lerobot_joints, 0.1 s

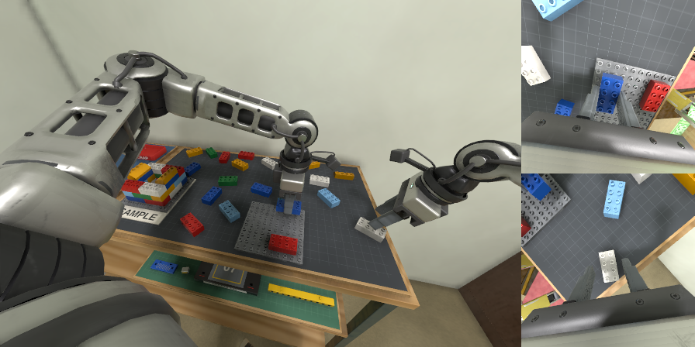R joints 105 27 -113 87 -63 55 -32, 502 -41 72, 6 39 -92, 99 -14 0, 48. L joints 111 39 -116 107 -77 75 -8, 426 162 66, -1 0 -100, -94 -34 1, 30. Torso joints 317. Base. Camera 113 48 405, 67 44 -59, 55 -84 0
{"right_j1.pos": 105.3, "right_j2.pos": 26.9, "right_j3.pos": -113.4, "right_j4.pos": 87.1, "right_j5.pos": -62.8, "right_j6.pos": 54.7, "right_j7.pos": -31.7, "right_grip.pos": 44, "left_j1.pos": 111.0, "left_j2.pos": 39.4, "left_j3.pos": -115.9, "left_j4.pos": 106.5, "left_j5.pos": -77.2, "left_j6.pos": 74.5, "left_j7.pos": -8.5, "left_grip.pos": 28, "t1.pos": 317.2, "forward.pos": 0.0, "left.pos": 0.0, "turn_left.pos": 0.0}

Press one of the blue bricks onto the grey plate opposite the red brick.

{"right_j1.pos": 105.3, "right_j2.pos": 26.9, "right_j3.pos": -113.4, "right_j4.pos": 87.1, "right_j5.pos": -62.8, "right_j6.pos": 54.7, "right_j7.pos": -31.7, "right_grip.pos": 44, "left_j1.pos": 111.0, "left_j2.pos": 39.4, "left_j3.pos": -115.9, "left_j4.pos": 106.6, "left_j5.pos": -77.3, "left_j6.pos": 74.5, "left_j7.pos": -8.5, "left_grip.pos": 0, "t1.pos": 317.2, "forward.pos": 0.0, "left.pos": 0.0, "turn_left.pos": 0.0}
